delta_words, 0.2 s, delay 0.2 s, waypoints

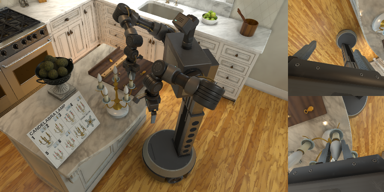R -51 1032 1160, 0 100 1, 82 1 -58, 30. L 65 900 737, 0 100 0, -21 0 98, 110. Base. Camera 1341, 3 73 69, 100 -4 0

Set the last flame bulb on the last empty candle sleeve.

R down 2 near 1 cw 7 close 5 L right 0 B500500500
